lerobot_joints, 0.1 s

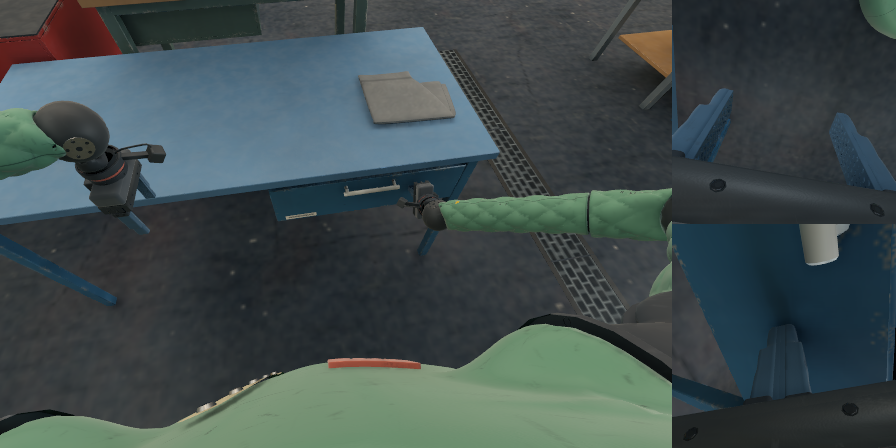R joints 43 57 -92 97 -28 -44 22, 739 -385 655, 86 0 -50, 50 0 86, 0. L joints 91 69 -108 132 78 -77 -26, 551 313 973, 0 0 -100, -100 1 0, 80. Torso joints 761. Base. Head -10 58. Camera 128 -12 1506, 52 -9 -85, -17 -98 0
{"right_j1.pos": 43.1, "right_j2.pos": 57.1, "right_j3.pos": -92.2, "right_j4.pos": 97.1, "right_j5.pos": -27.8, "right_j6.pos": -44.0, "right_j7.pos": 22.1, "right_grip.pos": 0, "left_j1.pos": 90.6, "left_j2.pos": 68.7, "left_j3.pos": -107.6, "left_j4.pos": 131.8, "left_j5.pos": 78.1, "left_j6.pos": -77.2, "left_j7.pos": -26.2, "left_grip.pos": 72, "t1.pos": 761.3, "forward.pos": 0.0, "left.pos": 0.0, "turn_left.pos": 0.0, "pan.pos": -9.9, "tilt.pos": 57.9}

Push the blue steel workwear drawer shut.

{"right_j1.pos": 42.5, "right_j2.pos": 57.7, "right_j3.pos": -92.1, "right_j4.pos": 98.2, "right_j5.pos": -28.0, "right_j6.pos": -45.0, "right_j7.pos": 22.2, "right_grip.pos": 14, "left_j1.pos": 90.6, "left_j2.pos": 68.7, "left_j3.pos": -107.6, "left_j4.pos": 131.8, "left_j5.pos": 78.1, "left_j6.pos": -77.2, "left_j7.pos": -26.2, "left_grip.pos": 72, "t1.pos": 761.4, "forward.pos": 0.0, "left.pos": -0.2, "turn_left.pos": 0.0, "pan.pos": -10.0, "tilt.pos": 57.9}
